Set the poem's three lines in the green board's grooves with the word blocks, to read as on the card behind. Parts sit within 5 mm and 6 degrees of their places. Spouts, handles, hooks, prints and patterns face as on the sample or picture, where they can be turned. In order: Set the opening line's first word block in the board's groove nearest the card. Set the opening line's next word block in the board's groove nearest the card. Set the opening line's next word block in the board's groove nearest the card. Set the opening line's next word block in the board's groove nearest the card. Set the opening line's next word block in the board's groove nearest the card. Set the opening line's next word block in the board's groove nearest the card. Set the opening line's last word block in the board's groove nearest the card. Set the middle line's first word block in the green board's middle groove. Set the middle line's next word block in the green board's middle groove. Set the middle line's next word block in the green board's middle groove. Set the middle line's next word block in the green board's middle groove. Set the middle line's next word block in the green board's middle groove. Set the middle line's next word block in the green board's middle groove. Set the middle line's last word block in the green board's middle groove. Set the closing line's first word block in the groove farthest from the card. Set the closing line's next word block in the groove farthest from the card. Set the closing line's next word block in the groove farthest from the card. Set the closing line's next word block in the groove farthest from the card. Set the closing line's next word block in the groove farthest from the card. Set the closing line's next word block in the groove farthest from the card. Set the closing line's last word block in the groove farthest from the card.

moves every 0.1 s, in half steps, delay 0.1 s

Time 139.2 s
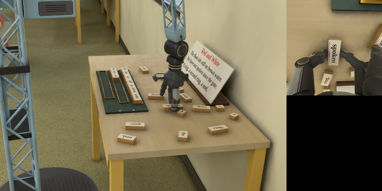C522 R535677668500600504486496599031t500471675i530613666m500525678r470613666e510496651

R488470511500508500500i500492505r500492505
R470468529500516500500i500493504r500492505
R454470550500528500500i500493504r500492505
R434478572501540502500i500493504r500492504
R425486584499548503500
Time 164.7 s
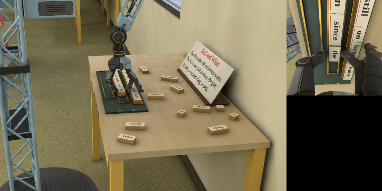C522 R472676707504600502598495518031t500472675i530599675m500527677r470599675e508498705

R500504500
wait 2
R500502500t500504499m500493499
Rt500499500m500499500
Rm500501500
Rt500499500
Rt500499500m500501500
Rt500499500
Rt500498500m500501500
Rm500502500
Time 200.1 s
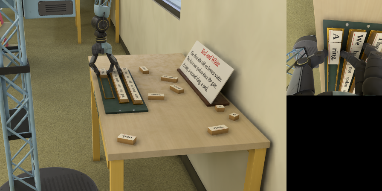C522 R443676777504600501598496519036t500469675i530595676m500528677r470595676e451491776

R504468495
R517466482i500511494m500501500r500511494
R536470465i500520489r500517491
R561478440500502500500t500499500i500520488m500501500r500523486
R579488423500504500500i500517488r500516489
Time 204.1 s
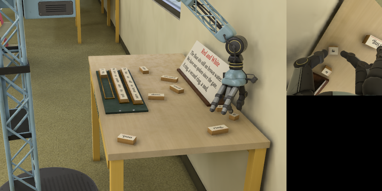C522 R603671647506599487426495433039t500468675i530624657m500530678r470624657e514535696

R500530500
R501534502
R500528500
R500518500501500497500
R500508500
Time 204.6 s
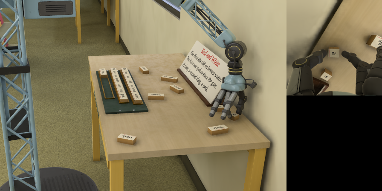C522 R603678647506599487426495433047t500464675i530624657m500534678r470624657e514541694

hold
R501500502
hold
Rt500501500m500499500
Rt500504500m500496500
hold
Rt500504500m500496500
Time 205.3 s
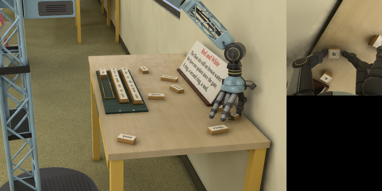C522 R603679647507599487426496433043t500466675i530624657m500532678r470624657e514541694

R499498498t500504500m500496500
Rt500504500m500496500
Rt500504500m500496500
Rt500504500m500496500
Rt500501500i500499501m500497499r500499501
Rt500504499i500497503m500492498r500495504
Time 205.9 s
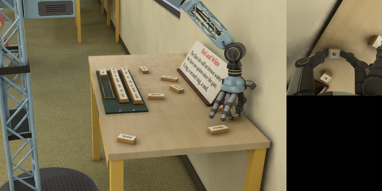C522 R603678647507599487426496433033t500471676i530624657m500527678r470624657e514541694

Rt500507498i500494505m500487496r500493506
Ri500492506r500492506
Rt500509497i500492506m500487496r500492506
R500494500i500492506r500492506
R498486501i500492505r500492505
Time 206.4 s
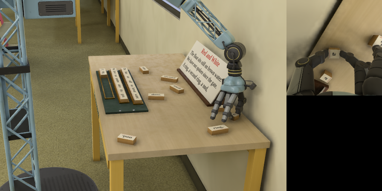C522 R603678647507599487426496433031t500471675i530614665m500526678r470613666e514541694

R494476506500498500500i500492505r500492505
R485470510500494500500i500492505r500492505
R464468522500484500500i500493504r500492505
R439470535500472500500i500493504r500492505
R410480553499462503500i500493504r500493504
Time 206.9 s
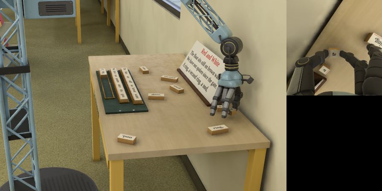C522 R596671651509599488434497425031t500471675i530603672m500526678r470601674e513527700

R394488564499454503500
R384494571499450503500i500494503r500498501
R379494574500448500500
R376496578501446502500
R376496578501446502500
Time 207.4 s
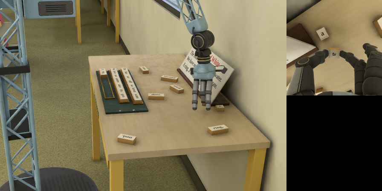C522 R567669669514599492472496404031t500471675i530595676m500526678r470597676e509499700

R379498579499446503500
R381498579499446503500
R382496581502444504500
R381496579502444504500
R381498579501446502500
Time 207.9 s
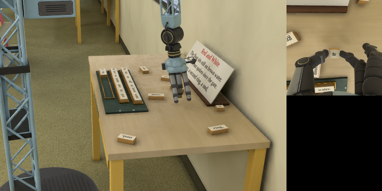C522 R537668690515599498521495402031t500472675i530595676m500526678r470597676e508486687

R384498580501446502500
R385498582501446502500
R385498582501446502500
R384500585501446502500
R385500586501446502500
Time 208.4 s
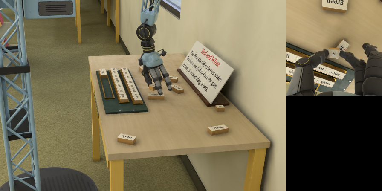C522 R510668709515599504561494421031t500471675i530595676m500526678r470597676e507485689

R386500588501446502500
R388498587501446502500
R389500589501446502500
R390500591501446502500
R390502591501446502500
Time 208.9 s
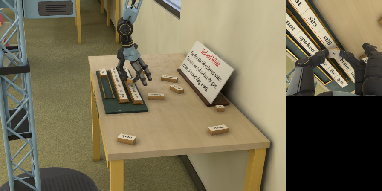C522 R481668732510599510591495458031t500472675i530595676m500526678r470597676e503488710

R390500591501446502500
R392502590501448502500
R398500589500450500500
R414500576500456500500
R433500561500466500500
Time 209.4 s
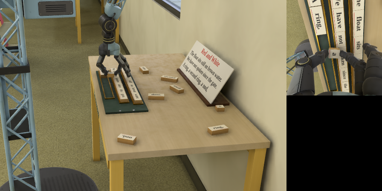C522 R454668755504599514600495504031t500471675i530595676m500526678r470597676e489490740

R459500538501478502500
R480500518501488502500
R493500504
R498500501
hold
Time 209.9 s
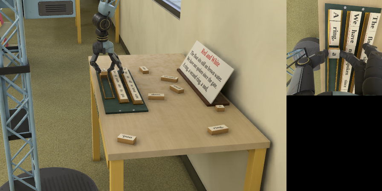C522 R446668762502599515598496518031t500472675i530595676m500526678r470597676e479490752

hold
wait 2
R501500497
hold
R501500497
hold
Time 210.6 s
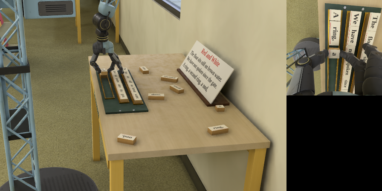C522 R446668762501599515598496518031t500472675i530595676m500526678r470597676e480490752

hold
R500504500502500499500
R498512501504498500500
R496518502
R497522504503500501500
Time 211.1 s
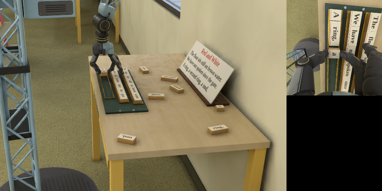C522 R446671762501599516598496519031t500472675i530595676m500526678r470597676e482493751

R498522505
R501520506
R500516504
R499512503
R500510500
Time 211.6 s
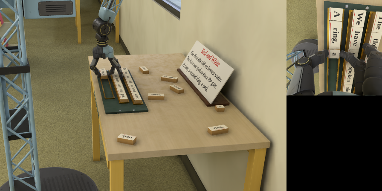C522 R446675763501599517598496518031t500472675i530595676m500526678r470597676e483497752

R500508500
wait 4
Rt500506498m500490497
Rt500502499m500497499
Rt500499500m500501500
hold
Rt500499500
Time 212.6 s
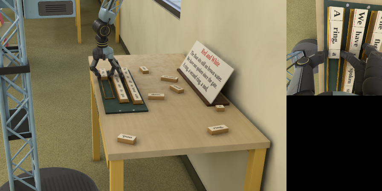C522 R446676763501599517598496518035t500470675i530595676m500528678r470597676e483499752

Rt500499500m500501500
Rt500498500
R500494500m500501500
R502486499
R502476499i500510495m500501500r500509495
R504470500500498500500i500517491m500501500r500516490
R521466500500492500500i500517490m500501500r500520487
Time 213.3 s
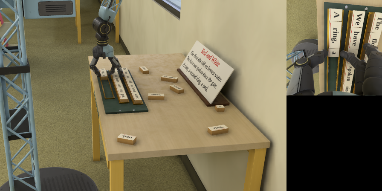C522 R446672763501599517598495519038t500468675i530604672m500529678r470605672e483494751

R544468501497486499500t500499500i500516489m500501500r500516489
R582474506497476499500i500513491r500512491
R613482508495466498500i500509493r500507494
R639488510492458498500i500506495r500504496
R652490512492454498500r500503498
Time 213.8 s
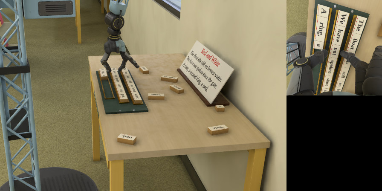C522 R468666764499599514591495542039t500468675i530621661m500530678r470623658e482483746

R656494512494452497500i500505496
R660498510494452494500
R660504507494454494500i500503497
R657508509494454494500
R652516509494454494500
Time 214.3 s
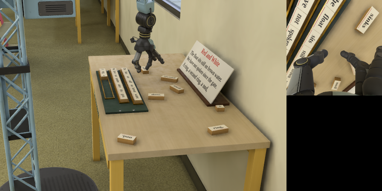C522 R509666767498600507565496576039t500468675i530624657m500530678r470625657e490486736

R646520510495456491500
R623520509498462492500
R597516507499472494500
R560510502500482496500
R529504503
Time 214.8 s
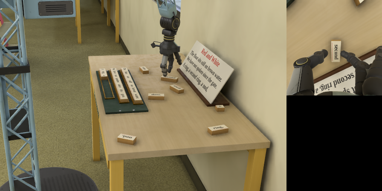C522 R536670768500600504540497591039t500468675i530625657m500530678r470625657e498497729

R508500502501498497500
hold
hold
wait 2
R496500502
R497500504
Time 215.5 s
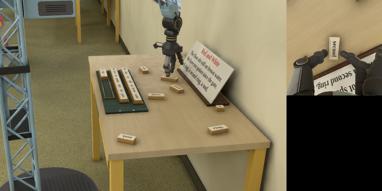C522 R538671769501600504539496592039t500468675i530625657m500530678r470625657e499499729

hold
hold
hold
R499508498500498500500t500496500m500504500
R499518498
R499530498500498500500
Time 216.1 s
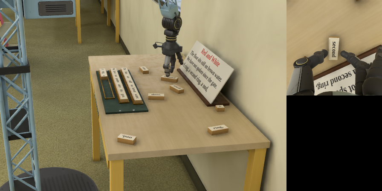C522 R538672769501600504538496593043t500466675i530625657m500532678r470625657e499501729

R502534499501498497500
R502528499
R499520498500500500500
hold
hold
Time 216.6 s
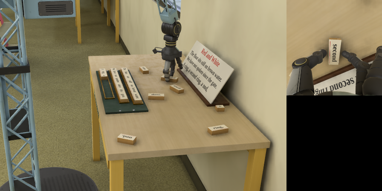C522 R538678769502600504537496593047t500464675i530625657m500534678r470625657e500506730

hold
R500500500
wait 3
R502500499
hold
hold
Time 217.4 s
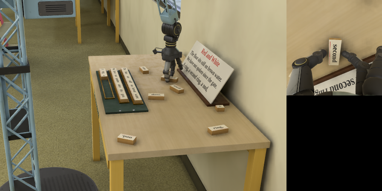C522 R538679769502600504537496593047t500464675i530625657m500534678r470625657e500506730

hold
Rt500503500m500497500
Rt500504500m500495500
hold
Rt500504500m500495500
Rt500504500m500495500
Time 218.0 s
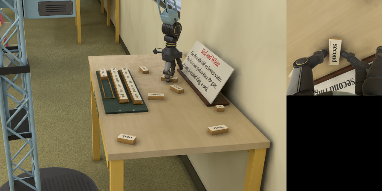C522 R538679769502600504537496593038t500468675i530625657m500529678r470625657e500506730

Rm500495500
Rt500504501m500495500
Rt500501500m500497499
Rt500504499i500496504m500493498r500496503
Rt500507498i500493506m500488496r500493506
R500496500i500493506m500487496r500493506
R500490500t500509498i500492506m500486496r500492506
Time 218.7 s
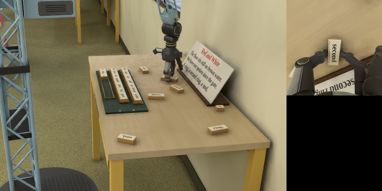C522 R538679769502600504537496593032t500470676i530620661m500525678r470620661e500506730

R496480500i500492506m500487496r500492506
R490472498500502500500t500509497i500492506r500492506
R471468493500510500500i500492505r500492505
R444468485500518500500i500492505r500492505
R413472478500526500500i500493504r500492505
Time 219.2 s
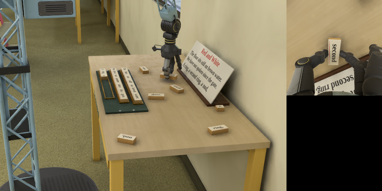C522 R535673768502600504541495591031t500471676i530608670m500525678r470608670e497497732

R387480472500536500500i500493504r500492504
R369490468498542501500
R362492467498544501500i500495502
R359492466498544501500i500496502r500496502
R359494465498544501500
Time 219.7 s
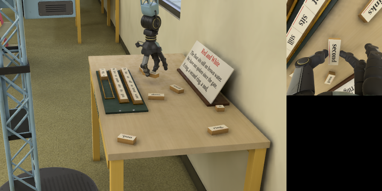C522 R504669760504600504569495572031t500471675i530599675m500525678r470598675e483485745

R359496465498544501500i500496502r500496501
R361498465498544501500
R364498466499544503500
R364500466499542503500
R377502470500538500500
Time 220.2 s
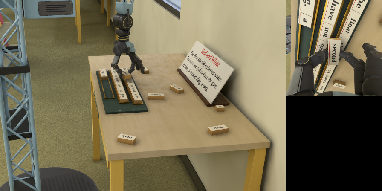C522 R469668752504600502592495539031t500471675i530595677m500525678r470594676e473484756

R398502475500532500500
R430502483499522503500
R460500489499512503500
R485500497
hold
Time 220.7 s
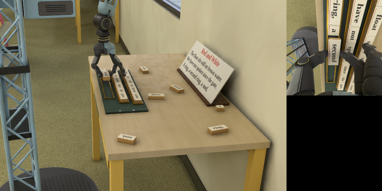C522 R449668747505600501598495519031t500471675i530595677m500525678r470594676e470487760

hold
hold
hold
hold
R502508499
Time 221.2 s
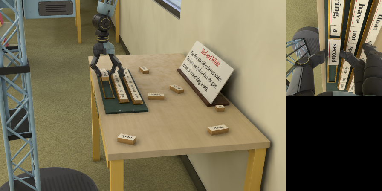C522 R449668747504600501598496519031t500471675i530595677m500525678r470594676e470487760

R501516497503502501500
R500522500
R501522502
R501520506
R498518505
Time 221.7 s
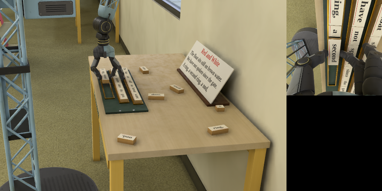C522 R449673747504600502598496518031t500471675i530595677m500525678r470594676e473493760

R499516503
R499512503
R501510502
R500508500
hold
